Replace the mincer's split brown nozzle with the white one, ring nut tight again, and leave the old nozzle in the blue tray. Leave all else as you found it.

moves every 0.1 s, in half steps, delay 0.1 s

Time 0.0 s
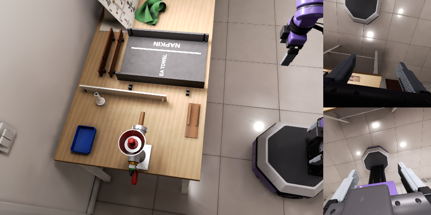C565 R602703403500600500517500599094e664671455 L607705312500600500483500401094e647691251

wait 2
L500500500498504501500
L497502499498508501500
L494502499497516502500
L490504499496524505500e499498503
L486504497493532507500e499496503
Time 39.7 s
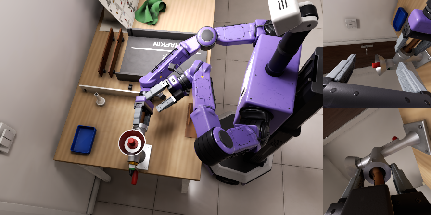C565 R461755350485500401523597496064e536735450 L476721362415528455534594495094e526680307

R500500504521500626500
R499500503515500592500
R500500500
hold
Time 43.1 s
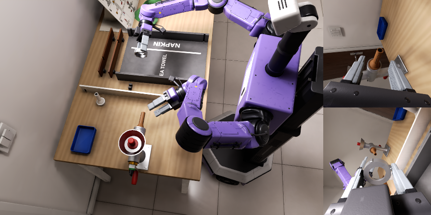C565 R460743439486517403459589522064e551722494 L473752368412530462534594495055e512689320

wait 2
L493502497
L484506493
L468512487
L455516481e483544461
L445520475
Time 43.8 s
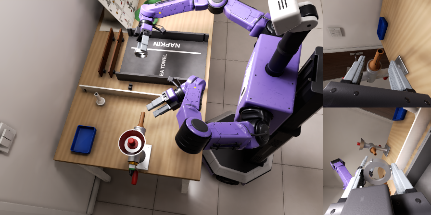C565 R460743439486517403459589522064e551722494 L471753368412530462534594495055e512691318

L444520474
L451518478500502500500
L464512484
hold
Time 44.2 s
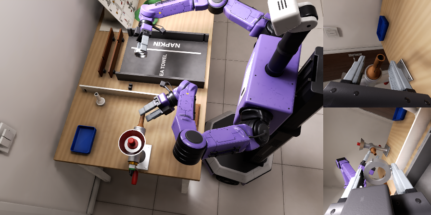C565 R460743439486517403459589522064e551723494 L462756364412530462534594495055e509698311

hold
hold
L500500500500500500460
L500500500500500500460
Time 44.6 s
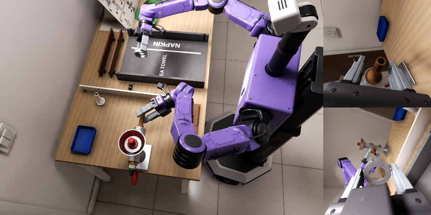C565 R460743439486517403459589522064e551723494 L460757363412530463534594495055e509700309

L500500500500500500460
hold
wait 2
L500500504
L501500513
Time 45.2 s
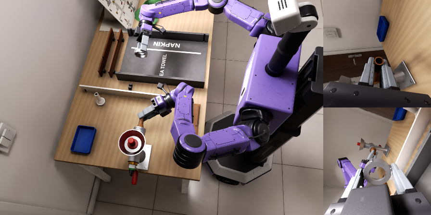C565 R460743439486517403459589522064e551723494 L460757363412530463534594495017e509700309

L505500527
L506500541501500502500e489492547
L504500549507496503500e486492558
L501498551511492507500e486494565
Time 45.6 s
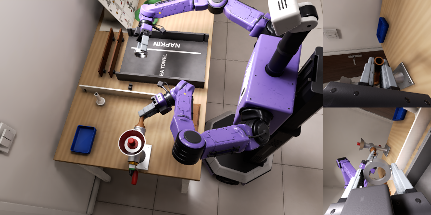C565 R460743439486517403459589522064e551723494 L460757366412530463534594495017e508699314

L495498545521486511500e490490563
L490496537528482515500
L484496531534478517500
L482496528536476520500
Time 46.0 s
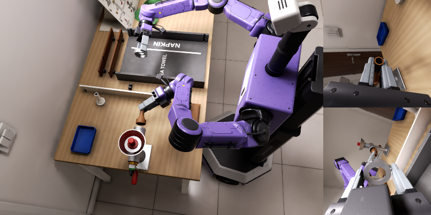C565 R460743439486517403459589522064e551722494 L460757373413529460530595503017e506698324

L481498526538476519500
L483498525539476521500
L483498525538476519500
L483496525538474519500e501500544
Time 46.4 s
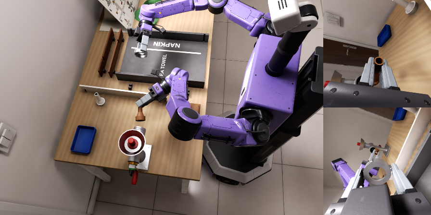C565 R460743439486517403459589522064e551722494 L457756378416528454516594529017e506696332

L483498525538474519500e500502542
L483498525539474521500e501504539
L483498525537476522500
L483498525537476522500
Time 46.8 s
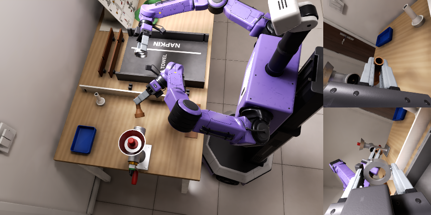C565 R460743439486517403459589522064e551722494 L454756382420530448500587549017e506696339

L481498526538476519500
L481498526538476519500
L476498522538476519500
L470500512538476519500
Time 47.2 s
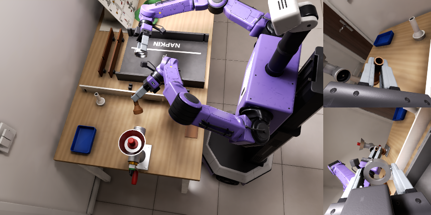C565 R460743439486517403459589522064e551722494 L451756386424532443483574565017e507696345

L452504495536476520500e490520504
L432506474536476520500e482528486
L410510454535476518500e477536470
L394514439535478518500e476538461
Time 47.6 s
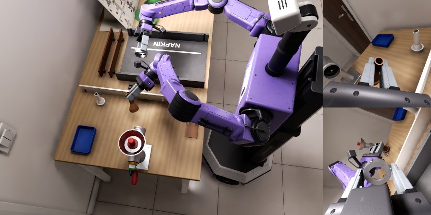C565 R460743439486517403459589522064e551722494 L444756386428536440466557575017e506699348

L385514428535478518500e475544459
L380514424535478518500
L380514424535478518500
L380514424533480519500
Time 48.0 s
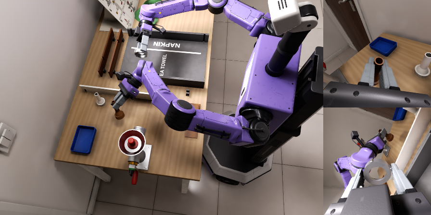C565 R460743439486517403459589522064e551722494 L426758376433541438450538578017e502706342

L380514424533480519500
L383514425533480519500e486556500
L390514429532480518500
L400512437528484515500
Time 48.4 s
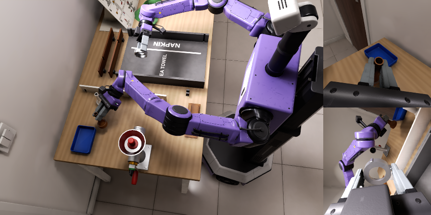C565 R460743439486517403459589522064e551722494 L407761364437546438438517576017e500713341

L423508451522488512500
L448504469514492510500
L473502484
L487500494
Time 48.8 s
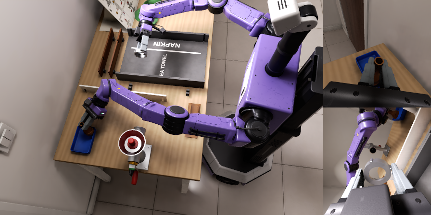C565 R460743439486517403459589522064e551722494 L394763355439550439431503572017e499722346

hold
hold
hold
hold
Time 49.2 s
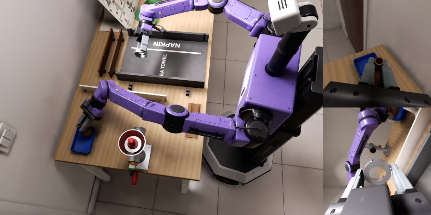C565 R460743439486517403459589522064e551722494 L392763354438549439430500571017e499724347

L500510500
L498520501
L497538502
L497548502498500501500
L498546501
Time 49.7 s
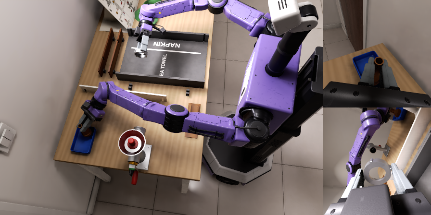C565 R460743439486517403459589522064e551722494 L391766354438549439430500571017e499726348

L498538501
L500520500
L500510500500500500538
hold
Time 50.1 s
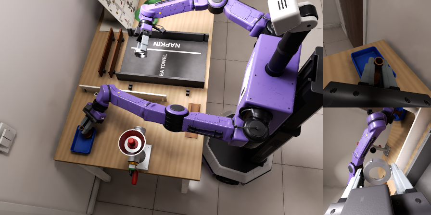C565 R460743439486517403459589522064e551722494 L391772354438549439430501571017e499730351

hold
hold
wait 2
L505492504
L510484508
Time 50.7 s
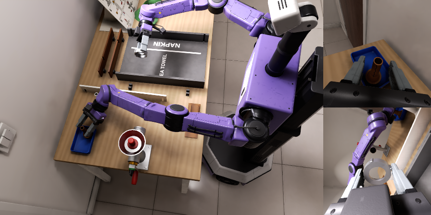C565 R460743439486517403459589522064e551722494 L391772354438549439430500571055e499731351

L518468517
L527452528500502500500
L538440547502508499500e498440463
L547434565502516499500
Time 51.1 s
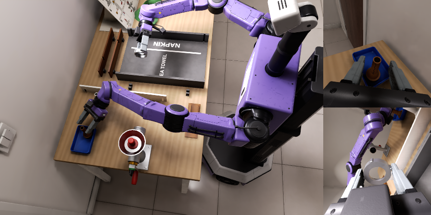C565 R460743439486517403459589522064e551722494 L394767358437549439430500572055e499726349

L550438584504526495500
L553444601503536493500
L553460616505542492500
L554476624504548491500e508460483
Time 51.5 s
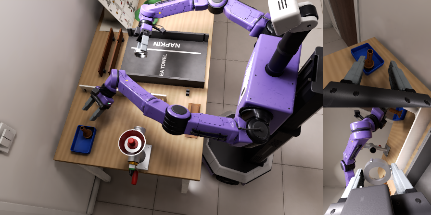C565 R460743439486517403459589522064e551722494 L401759369432551447439500579055e499715343

L551494628504548491500e507476493
L549510625504548491500e503490498
L542524610505542492500
L535532591506536494500
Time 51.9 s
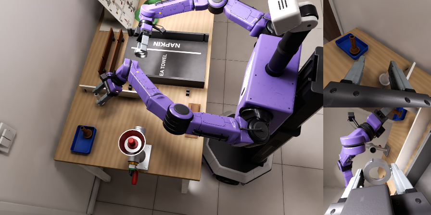C565 R460743439486517403459589522064e551722494 L410757391422555470465501594055e501709341

L524534561504524495500
L513530537
L506520517502506499500
hold
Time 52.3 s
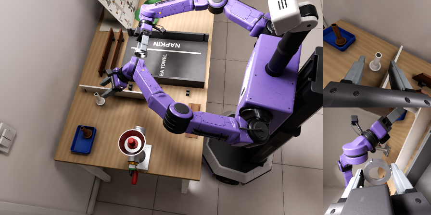C565 R460743439486517403459589522064e551722494 L413762401421558481477500597055e501710342

L501504502500502500500
hold
hold
hold
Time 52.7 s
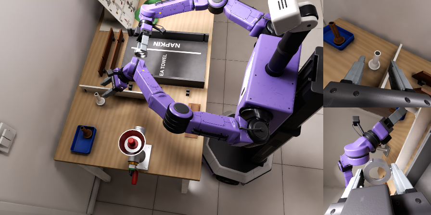C565 R460743439486517403459589522064e551722494 L414763402420558482478500598055e501710342

L496504498
L491508496
L480518494
L471526495
L463534493
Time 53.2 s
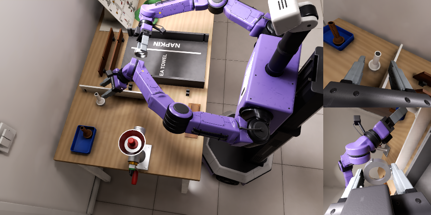C565 R460743439486517403459589522064e551722494 L412764401420558482478500598055e500711343

L460538492e492540514
L459538490
L461536491
L469528491
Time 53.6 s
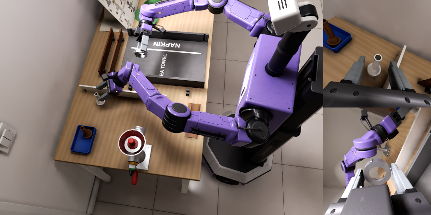C565 R460743439486517403459589522064e551722494 L406770400421558482478500598055e499717345

L478520495
L489512497
hold
hold
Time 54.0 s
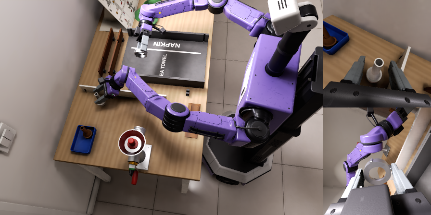C565 R460743439486517403459589522064e551722494 L402774399420558482478500598055e499721347

hold
L500500500498500501460
L499498498498500501460
L500498500500500500460
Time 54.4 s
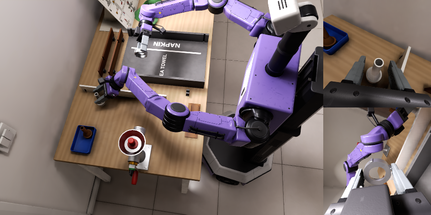C565 R460743439486517403459589522064e551722494 L402774399420558482478500598037e499721348

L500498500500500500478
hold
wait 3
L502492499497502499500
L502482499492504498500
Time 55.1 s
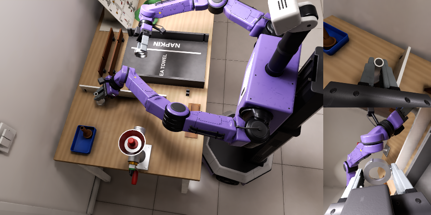C565 R460743439486517403459589522064e551722494 L401774399420558482478500598017e499721348

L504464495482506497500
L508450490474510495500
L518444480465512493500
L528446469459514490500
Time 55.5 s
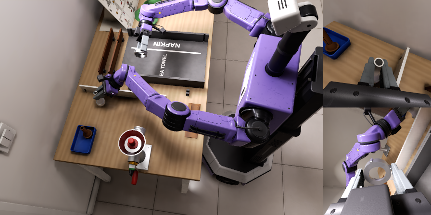C565 R460743439486517403459589522064e551722494 L402770398420557480481508598017e499719348

L539456457454516491500e502460458
L548466449451516490500
L555474445451516490500
L559480447451516490500
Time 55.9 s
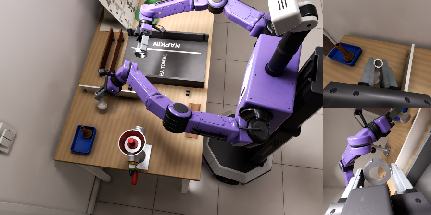C565 R460743439486517403459589522064e551722494 L407762393421555474491532594017e500712342

L565484453451516490500
L567490461451516490500e511468465
L573492469451516490500e512472474
L574496475451516490500e512474481
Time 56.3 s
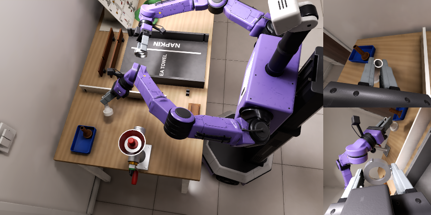C565 R460743439486517403459589522064e551722494 L417759385421551467502556583017e502705335

L576496479451516490500e513472487
L576498481451516490500
L578498482451514490500
L577498483451514490500
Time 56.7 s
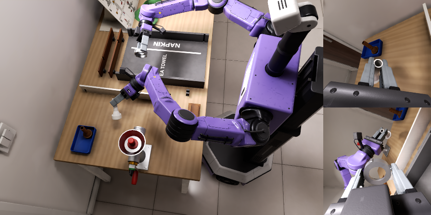C565 R460743439486517403459589522064e551723494 L429758381420546462512575565017e504700332

L577496483451516490500e515470502
L577498483451516490500e515472502
L577498483451516490500e515474505
L577498483451516490500e518472510
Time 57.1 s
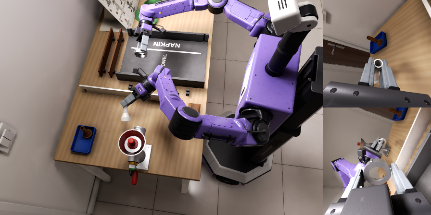C565 R460743439486517403459589522064e551722494 L441758379419540458522589541017e507695332

L577496483451516490500e519470512
L574496482453514489500e520470513
L566496478459512490500
L554498473464510492500
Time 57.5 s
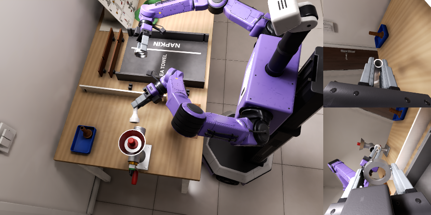C565 R460743439486517403459589522064e551723494 L454757376416533456529595514017e510691333

L536498466474508495500
L520500464
L509500469492502498500
L501500476
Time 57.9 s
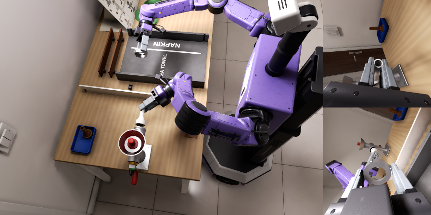C565 R460743439486517403459589522064e551723494 L461757372415528455533594497017e512687332

L500500486
hold
hold
hold
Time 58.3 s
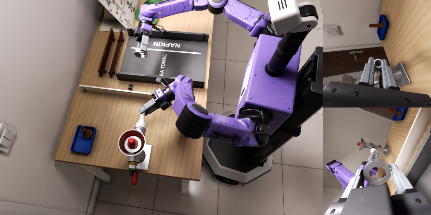C565 R460743439486517403459589522064e551723494 L461757369415528455534594495017e513687330

L499500503500502500500
L499498506
L500498507502504499500
L501498509502504499500
hold
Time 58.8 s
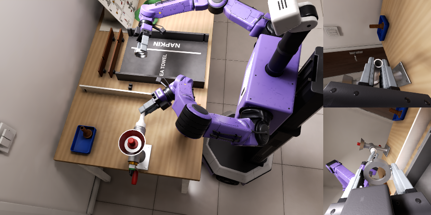C565 R460743439486517403459589522064e551723494 L461757369415528456534594495017e513687329

hold
L501500502501502502500
hold
hold
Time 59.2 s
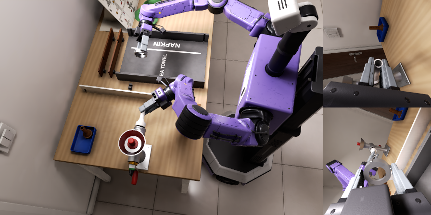C565 R460743439486517403459589522064e551723494 L461757370414529457534594495017e513687329

hold
L500498496
L497498492497500499500e497504488
L497496488
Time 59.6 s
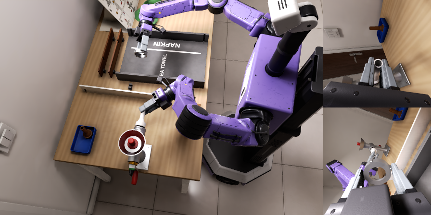C565 R460743439486517403459589522064e551723494 L461757370414528458533594495017e513687329

L498498485
L498498485
L498500485
L498500485
